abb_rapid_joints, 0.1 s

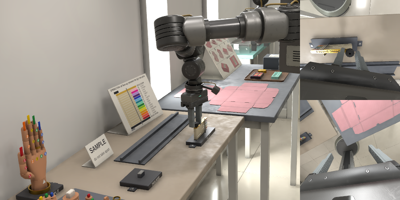R joints 139 17 -124 139 -45 20 -155, 356 -150 296, 0 0 -100, 0 -100 0, 110. L joints 92 50 -115 126 -70 -12 162, 394 320 82, 0 0 -100, 3 100 0, 33. Torso joints 768. Camera -532 1737 665, 60 -75 -28, -79 -61 -6
T_ROB_R: MoveAbsJ [138.9,17.3,-123.8,138.6,-45.5,19.9,-154.9], vmax, fine, tool0;
T_ROB_R: g_MoveTo 110.0;
T_ROB_L: MoveAbsJ [92.2,49.7,-114.9,126.2,-70.1,-12.3,162.2], vmax, fine, tool0;
T_ROB_L: g_MoveTo 33.0;
Set_torso [767.8];

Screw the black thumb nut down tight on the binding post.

T_ROB_L: MoveAbsJ [91.9,49.7,-114.8,126.2,-70.1,-12.5,152.2], vmax, fine, tool0;
T_ROB_L: g_MoveTo 19.8;
